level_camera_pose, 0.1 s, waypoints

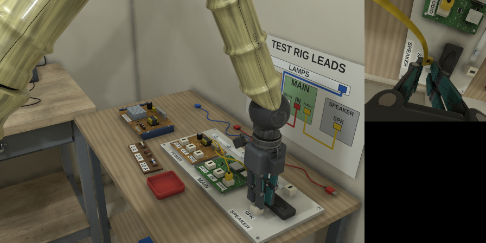R 184 575 687, 1 100 0, 87 -1 49, 17. Base. Camera 645, 0 47 88, 100 1 0
R546644422501600500587499549017 B500500500

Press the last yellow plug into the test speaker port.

R546642422501600500587499549008
